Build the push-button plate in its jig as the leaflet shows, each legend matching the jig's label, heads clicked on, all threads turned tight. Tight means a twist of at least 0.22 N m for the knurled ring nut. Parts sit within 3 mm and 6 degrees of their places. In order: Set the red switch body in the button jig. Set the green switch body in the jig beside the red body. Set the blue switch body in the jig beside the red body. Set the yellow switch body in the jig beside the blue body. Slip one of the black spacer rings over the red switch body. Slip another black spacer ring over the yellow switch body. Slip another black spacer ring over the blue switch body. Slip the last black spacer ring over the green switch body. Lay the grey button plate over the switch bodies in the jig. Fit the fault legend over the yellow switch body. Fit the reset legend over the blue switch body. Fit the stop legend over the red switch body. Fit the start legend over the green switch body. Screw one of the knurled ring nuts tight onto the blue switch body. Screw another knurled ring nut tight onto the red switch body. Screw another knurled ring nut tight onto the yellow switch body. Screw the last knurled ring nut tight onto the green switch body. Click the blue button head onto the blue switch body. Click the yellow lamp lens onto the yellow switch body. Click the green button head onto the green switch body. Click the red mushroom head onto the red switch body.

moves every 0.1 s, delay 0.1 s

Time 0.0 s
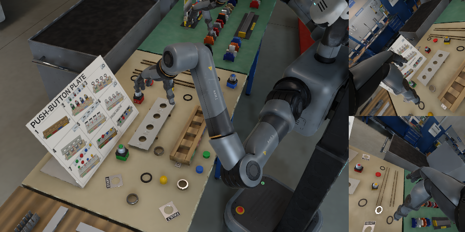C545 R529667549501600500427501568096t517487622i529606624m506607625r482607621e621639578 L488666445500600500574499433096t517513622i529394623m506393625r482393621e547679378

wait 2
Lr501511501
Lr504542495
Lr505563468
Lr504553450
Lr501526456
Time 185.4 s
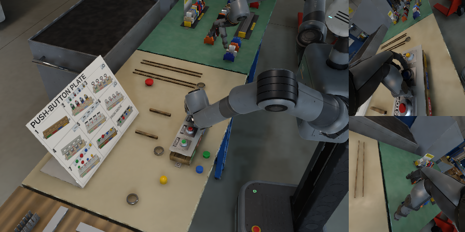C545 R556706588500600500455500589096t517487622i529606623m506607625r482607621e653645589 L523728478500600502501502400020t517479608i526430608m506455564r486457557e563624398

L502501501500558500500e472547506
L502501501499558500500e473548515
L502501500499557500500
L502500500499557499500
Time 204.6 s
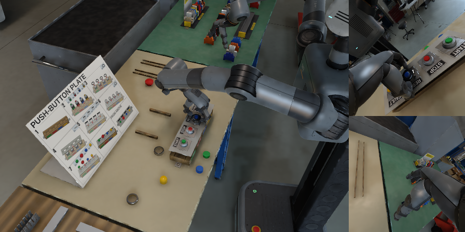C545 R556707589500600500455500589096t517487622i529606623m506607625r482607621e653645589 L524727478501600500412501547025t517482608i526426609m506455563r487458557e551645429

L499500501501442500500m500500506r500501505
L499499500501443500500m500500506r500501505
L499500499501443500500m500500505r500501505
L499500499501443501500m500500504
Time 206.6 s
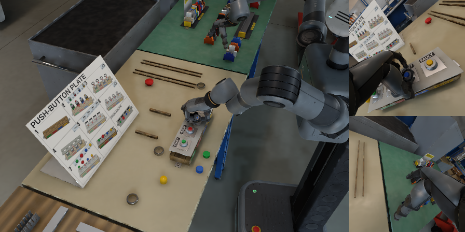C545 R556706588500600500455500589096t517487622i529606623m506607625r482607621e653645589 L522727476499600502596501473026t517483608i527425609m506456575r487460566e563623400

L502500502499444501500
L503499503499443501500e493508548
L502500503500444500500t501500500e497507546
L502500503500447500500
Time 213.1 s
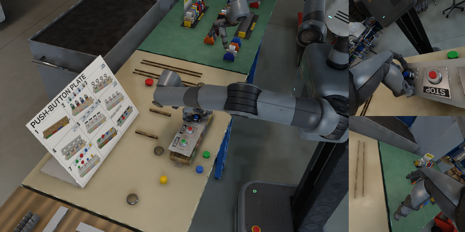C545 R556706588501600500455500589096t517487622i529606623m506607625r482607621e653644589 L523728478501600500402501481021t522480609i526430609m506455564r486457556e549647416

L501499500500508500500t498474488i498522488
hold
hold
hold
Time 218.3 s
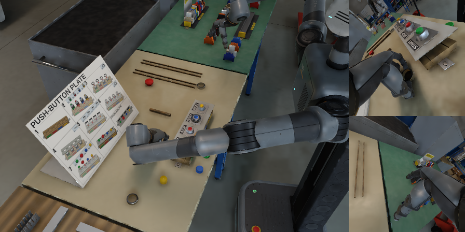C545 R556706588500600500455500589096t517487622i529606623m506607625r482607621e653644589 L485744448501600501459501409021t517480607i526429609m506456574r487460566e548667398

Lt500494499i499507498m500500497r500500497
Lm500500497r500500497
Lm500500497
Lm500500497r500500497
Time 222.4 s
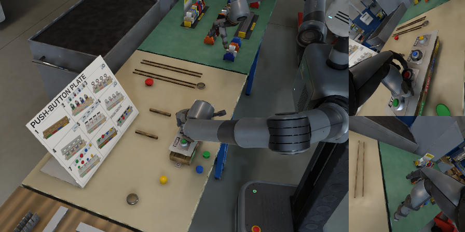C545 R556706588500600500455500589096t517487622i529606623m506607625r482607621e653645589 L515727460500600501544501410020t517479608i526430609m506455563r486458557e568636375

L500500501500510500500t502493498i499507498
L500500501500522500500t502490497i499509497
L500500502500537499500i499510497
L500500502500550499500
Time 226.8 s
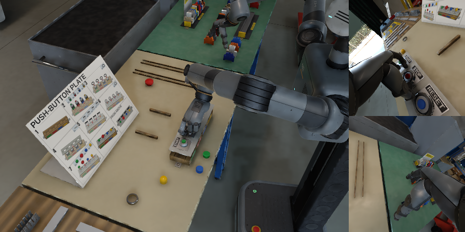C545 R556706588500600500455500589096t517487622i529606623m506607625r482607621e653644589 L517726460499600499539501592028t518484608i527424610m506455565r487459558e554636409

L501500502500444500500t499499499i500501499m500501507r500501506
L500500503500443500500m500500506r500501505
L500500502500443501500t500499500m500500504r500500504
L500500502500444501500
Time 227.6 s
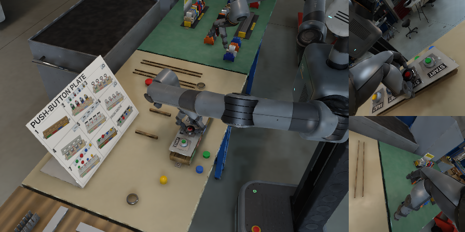C545 R556706588500600500455500589096t517487622i529606623m506607625r482607621e653645589 L517726462501600499404501527026t517483608i527425609m506457574r487459566e547654413

L499500500501443501500
L499501499501444501500
L499500499501444501500e516492452
L499500499501443501500
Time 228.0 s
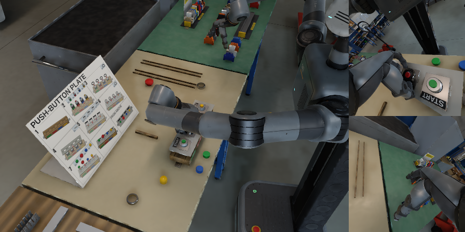C545 R556706588501600500455500589096t517487622i529606623m506607625r482607621e653645589 L516727462501600500416501446026t517483608i527425609m506457574r487459566e550656396

L499500499501443501500
L499500498500442501500
L500500498500443502500
L501500498501446502500e525470482
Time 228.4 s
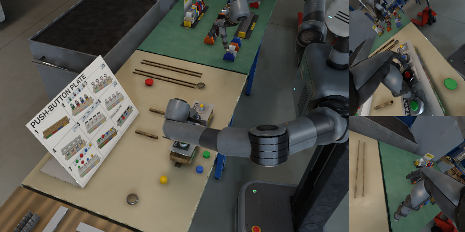C545 R556706588501600500455500589096t517487622i529606623m506607625r482607621e653645589 L515727461501600499486499401026t517483608i527425609m506457574r487459566e559651377

L501500499501456502500
L501500499501469502500
L501501500501484501500
hold
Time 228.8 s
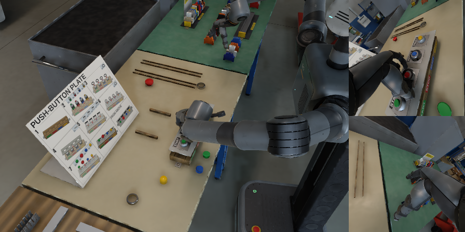C545 R556706589500600500455500589096t517487622i529606623m506607625r482607621e653644589 L515727460499600501542501409026t517483608i527425609m506457574r487459566e567638374

hold
hold
hold
hold
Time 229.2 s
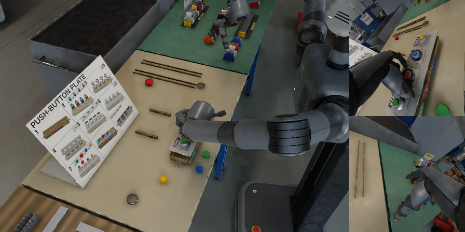C545 R556706588501600500455500589096t517487622i529606623m506607625r482607621e653644589 L515727460499600501543501410026t517483608i527425609m506457574r487459566e568637374

hold
L501501501
hold
L500500500499500500500
hold
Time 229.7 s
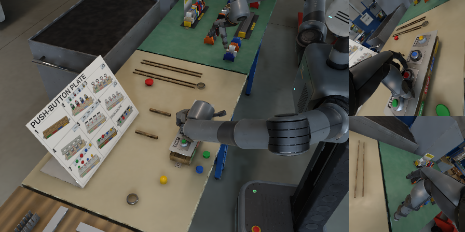C545 R556706588500600500455500589096t517487622i529606623m506607625r482607621e653644589 L515727461499600501543501410026t517483608i527425609m506457574r487459566e568637374

hold
L500499500t500495500i500505500
L500499500500501500500t500499500
L500499500500504500500i500505500
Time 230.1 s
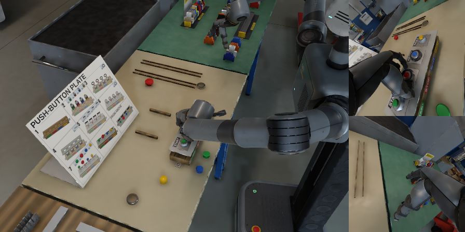C545 R556706588500600500455500589096t517487622i529606623m506607625r482607621e653644589 L515727461499600500543501410025t517482608i526426609m506457574r487459566e568637375

L500499501500508500500i500505500
L500500501500517500500t500498499i500501499
L500500501500526499500t501494498i500504498m500500498r500500498
L500501501500539499500t500490498i499507497m500500497r500500497
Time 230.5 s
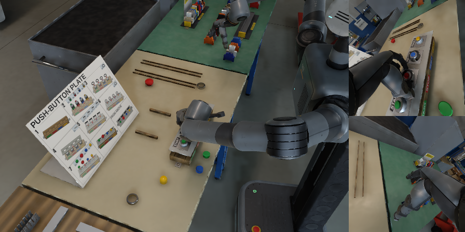C545 R556706588500600500455500589096t517487622i529606623m506607625r482607621e653644589 L515727461499600500531500405022t517482608i526431609m506457574r487459566e566641373

L500500502501550499500t500490498i499509497
L501500503501556499500t500490498i499510497m500500497r500500497
L501500503500557499500t501490498m500500497r500500497
L501500502500557500500m500500497
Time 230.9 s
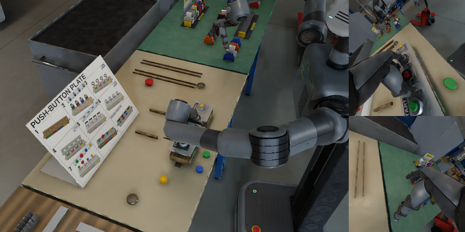C545 R556706588500600500455500589096t517487622i529606623m506607625r482607621e653644589 L515727461500600501474501404019t517480608i526431609m506456572r487459564e558652379

L501500502500556500500i499510496m500500497r500500497
L502500502499556499500e483504551
L502500501498557500500t501490497m500500497r500499497
L501500500499557500500
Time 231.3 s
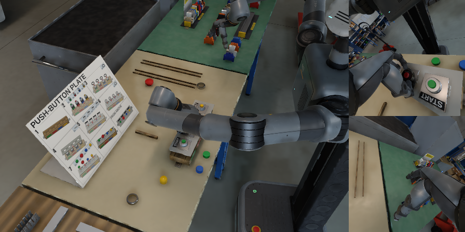C545 R556706588500600500455500589096t517487622i529606623m506607625r482607621e653644589 L516727461501600501411501455019t517479608i526431609m506456568r487459560e549657397

L501499500499557500500m500500497r500499498
L502499499498557500500
L501499499498556500500e503482526
L501499498499556500500m500499499r500499499
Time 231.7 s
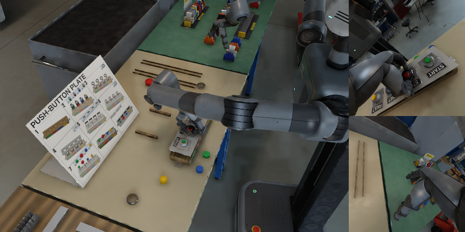C545 R556706588501600500455500589096t517487622i529606623m506607625r482607621e653644589 L517727461502600500412501547019t517479608i526431609m506456564r487458557e547655413

L501499498499557501500
L500500497499557501500
L499500497499557500500
L499500497499557500500
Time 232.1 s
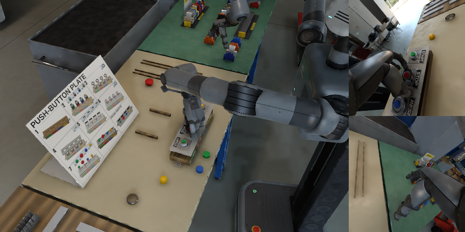C545 R556707589501600500455500589096t517487622i529606623m506607625r482607621e653644589 L518727461501600499465501594019t517479608i526431609m506455563r486457556e549646416

L498500497500556500500e511475481
L498500497500557500500
L498500497500557500500
L497500497500556500500
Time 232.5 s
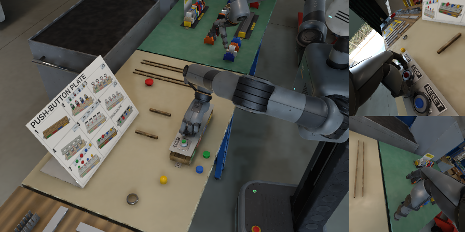C545 R556706589500600500455500589096t517487622i529606623m506607625r482607621e653644589 L517727460500600499556501583019t516479608i526431609m506455563r486457556e554636408

L497501498500556500500e518490457
L497501499500557500500
L498501499500555499500
L498501499500544499500
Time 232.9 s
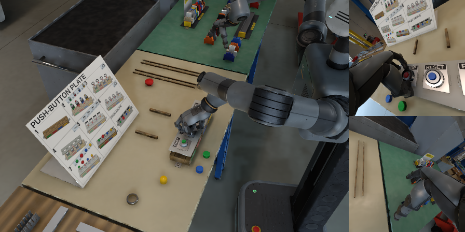C545 R556706589500600500455500589096t517487622i529606623m506607625r482607621e653645589 L516727460499600499599501513019t517479608i526431609m506455563r486457556e561632390

L498501499501530500500
L498501499501516500500e506501489
hold
hold
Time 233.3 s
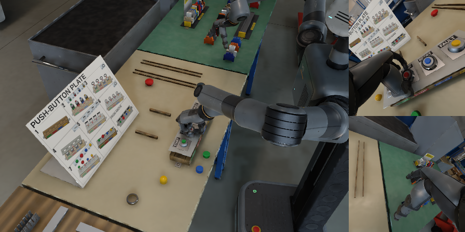C545 R556706588500600500455500589096t517487622i529606623m506607625r482607621e653645589 L516727460499600500594501466019t517479608i526431609m506455563r486457556e566634379

hold
L499501499501497500500t501493498i499508497
L499500499500494500500t501498499i500503499
L499499498500486500500t500501500i500499500
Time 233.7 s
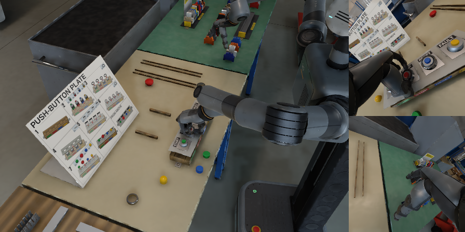C545 R556706588500600500455500589096t517487622i529606623m506607625r482607621e653644589 L516727460499600500594501466019t517479608i526431609m506455563r486457556e566634379

L500498498500476500500t500502500i500499500
L500498499500462500500t500503500i500499500
L501499499500450501500t500503500i500498500e482495543
L502500500500444501500t500504500i500497500
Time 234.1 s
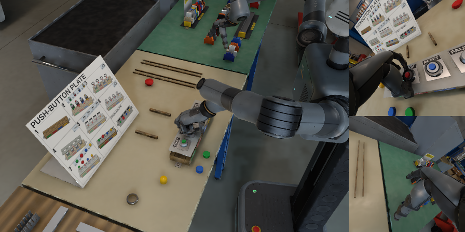C545 R556706588500600500455500589096t517487622i529606623m506607625r482607621e653644589 L516726459499600500600501492022t517480608i526429609m506455563r486457556e563632386

L502499501499443501500
L502500502499443501500t500500499i500498500m500501505r500502504
L502500502500442501500t500499500m500502507r500501505e486515540
L502500501500443501500m500501509r500500506
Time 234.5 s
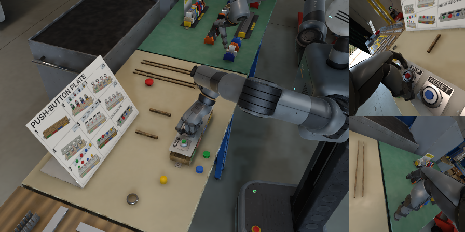C545 R556706589500600500455500589096t517487622i529606623m506607625r482607621e653644589 L517726459499600499566501575027t517484608i526426609m506456564r487458557e555635405

L502500502500444500500r500501506
L501500503500444500500m500499504r500501505
L500500503500443501500m500499502
L500500502500444501500
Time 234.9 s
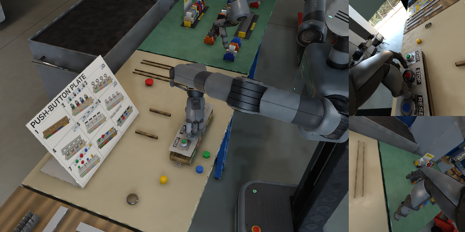C545 R556706588500600500455500589096t517487622i529606623m506607625r482607621e653644589 L517726460500600499497501600026t517483608i526425609m506457573r487459564e550644416

L500500501500445501500m500500501r500500501
L500501501500444501500e496518489
L499501502501443501500
L498501501501443501500
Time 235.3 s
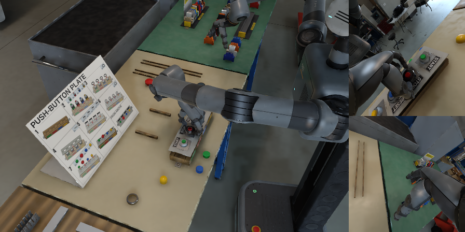C545 R556706588500600500455500589096t517487622i529606623m506607625r482607621e653644589 L517726461501600498424502564026t517483608i527425609m506456574r487459566e547653415

L498500500501443501500
L498500500501444501500e507500458
L498500500501443501500
L499501499501443501500
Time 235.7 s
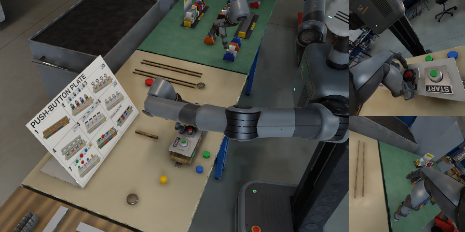C545 R556706588500600500455500589096t517487622i529606623m506607625r482607621e653644589 L516727462501600499401501485026t517483608i527425609m506456575r487459567e548657401

L499500499501443501500
L499500498501443501500e525486455
L500500498500443501500
L500500498500443502500
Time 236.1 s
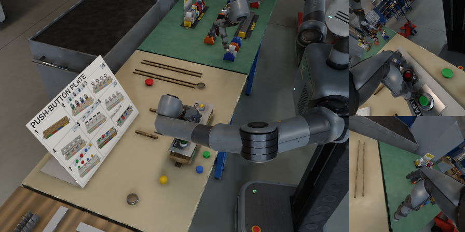C545 R556706588501600500455500589096t517487622i529606623m506607625r482607621e653644589 L515727461501600500455500411026t517483608i527425609m506456575r487459567e557653381

L501500498501445502500
L501500499501456502500
L501501499501470501500
L500501500501485501500
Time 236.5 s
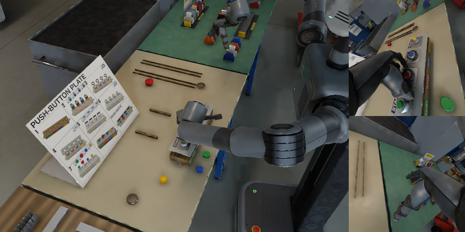C545 R556706588500600500455500589096t517487622i529606623m506607625r482607621e653645589 L515727460500600500531500405026t517483608i527425609m506456575r487459567e566642372

L500501500500495501500
hold
hold
Lt501497500i500503500
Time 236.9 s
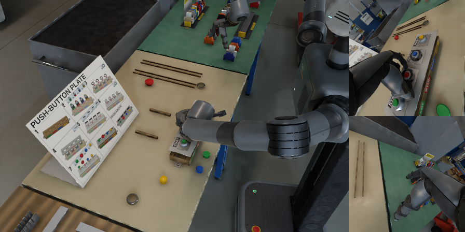C545 R556706588501600500455500589096t517487622i529606623m506607625r482607621e653645589 L515727460499600501544501410026t517483608i527425609m506456575r487459567e568638373

L501500501500502499500t500494500i499505500
L501500501500504499500i499505500
L500500500500508500500t500501500i499505500
L499500501500517500500t501500499i500502499
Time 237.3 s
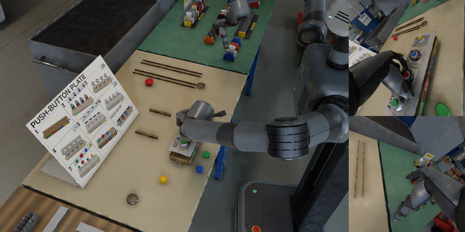C545 R556706588500600500455500589096t517487622i529606623m506607625r482607621e653645589 L515727460500600501541501409021t517481608i526429610m506456575r487459567e567640373

L500500502500526500500t501495498i500505497m500500498r500500498
L500500502500539500500t501490497i500508496m500500497r500500497
L500500502500551499500t500489498i499509497e478523518
L501500503500555499500t500489498i499510497m500500497r500500497
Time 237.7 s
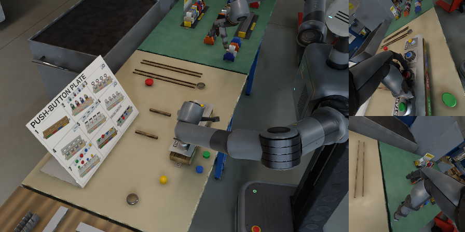C545 R556706588500600500455500589096t517487622i529606623m506607625r482607621e653645589 L515727461500600500504500400020t518480607i526431609m506456573r487459565e564649373

L501499503500557499500m500500497r500500497
L501499503500557499500i499510496m500500497
L502499502500557500500t501490497m500500497r500500497
L502499501500556500500e483504549
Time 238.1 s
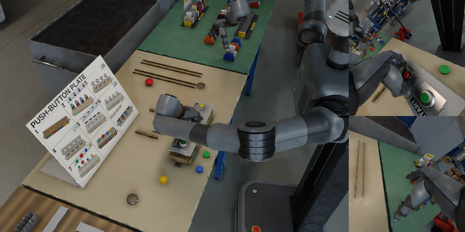C545 R556706588500600500455500589096t517487622i529606623m506607625r482607621e653644589 L516727461501600501429501430019t517479608i526431609m506456569r487459561e553656387

L502499501499557500500m500500497r500499497
L502499501498557500500
L503499500498556500500m500500497r500499498
L502499500499557500500
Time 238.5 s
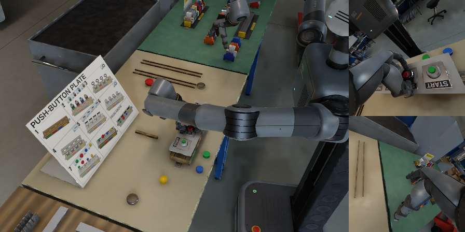C545 R556706588501600500455500589096t517487622i529606623m506607625r482607621e653644589 L517728461501600501400501506019t517479608i526431609m506456566r487459558e547657406

L502499499499557500500e503481525
L502499498499556501500m500499499r500499499
L501499497498556501500
L500499497498557500500
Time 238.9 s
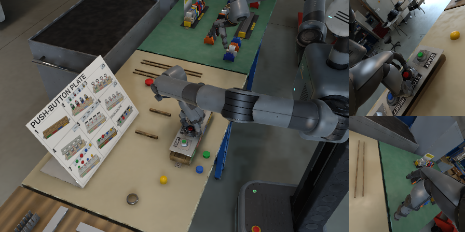C545 R556707588501600500455500589096t517487622i529606623m506607625r482607621e653644589 L518728461501600500438501578019t517479608i526430609m506456564r487458557e548651416

L500499496499558500500
L499499496500557500500
L499499496500556501500e511474480
L499500496499557501500e513475474
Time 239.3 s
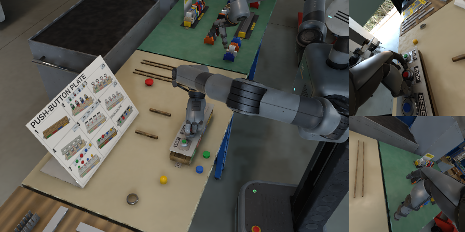C545 R556707589501600500455500589096t517487622i529606623m506607625r482607621e653644589 L517728460501600499517501599020t517479608i526431609m506455564r486457557e551642413

L498500497499558500500e514481468
L497500497500558500500
L497500497500558500500
L498500498500557500500e520495453
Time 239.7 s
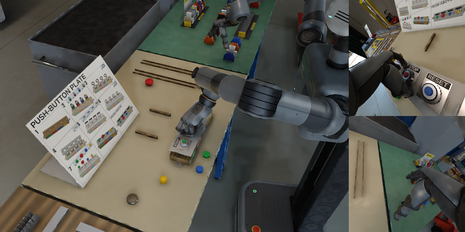C545 R556707589500600500455501589096t517487622i529606623m506607625r482607621e653645589 L517728460500600499585500553019t517479608i526431609m506455564r486457557e556634399

L498500499501555500500
L498500499501544500500
L498500499501531500500
L499500499501516500500
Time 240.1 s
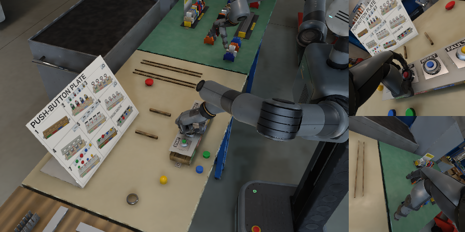C545 R556706588500600500455500589096t517487622i529606623m506607625r482607621e653644589 L516727460499600499598501479019t517479608i526430609m506455564r486457557e564634382

hold
L499500499501501500500
hold
hold
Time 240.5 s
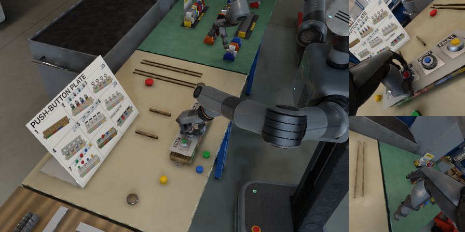C545 R556706589500600500455500589096t517487622i529606623m506607625r482607621e653644589 L516727460499600500594501466019t517479608i526431609m506455564r486457557e566635378

hold
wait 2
L500500498500498500500t500494499i499507498
L500500498500495500500t500499500i500501500
L500499498500487500500t500501500i500499500
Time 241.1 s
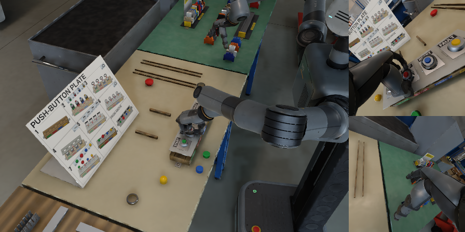C545 R556706589500600500455500589096t517487622i529606623m506607625r482607621e653644589 L516727460499600500595501467020t517479608i526430609m506455564r486457557e566635379

L500498498500476501500t500502500i500499500e494492517
L501498498500462501500t500503499i500499499
L502498499500450501500t500503499i500498499
L503499501500444501500t500504500i500497500e480499548
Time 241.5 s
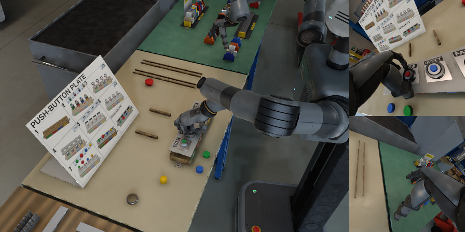C545 R556706588500600500455500589096t517487622i529606623m506607625r482607621e653645589 L516727459499600499600501501023t517481608i526428610m506455564r486457557e563633386

L503500501500442501500t500501500i500497500m500501503r500501503
L502500501499442501500m500501507r500501505
L502500501499443501500t501499500m500502507r500501505
L502500502500443501500m500500506r500501506e488518533
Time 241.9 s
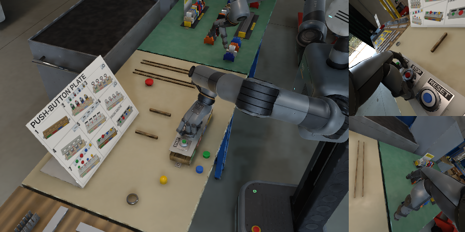C545 R556706589500600500455500589096t517487622i529606623m506607625r482607621e653644589 L517727459500600499557501582026t517483608i527425609m506456568r487458560e555635404

L502500503500444501500m500500505r500501505
L501500503500444501500r500501504
L500500503500444501500
L499500502500444501500
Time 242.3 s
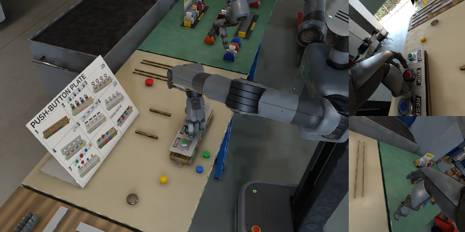C545 R556706589500600500455500589096t517487622i529606623m506607625r482607621e653644589 L518727460500600498476502597026t517483608i527425609m506457574r487460566e550644415

L499500502501444501500
L499500502501443501500
L499501501501444500500e498514481
L498501500500443500500
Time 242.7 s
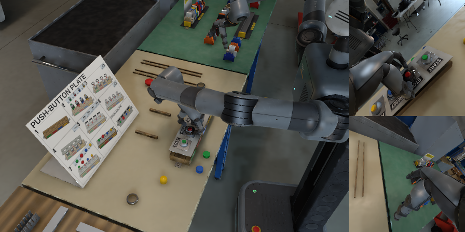C545 R556706588500600500455500589096t517487622i529606623m506607625r482607621e653644589 L518727462501600499411501546026t517483608i527425609m506457574r487460566e547654414

L498500500500444501500
L498500500501443501500
L498500500501443501500
L499500499501443501500
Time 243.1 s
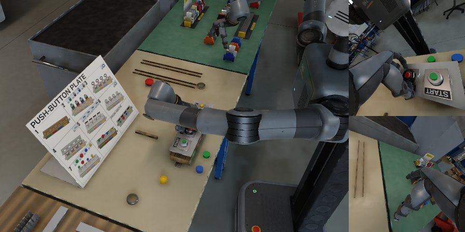C545 R556706588500600500455500589096t517487622i529606623m506607625r482607621e653644589 L516727462502600499407501464026t517483608i527425609m506457574r487460566e548657400

L499501499501444501500e522488451
L499500499500443502500
L500500498500443502500
L501500498501443502500
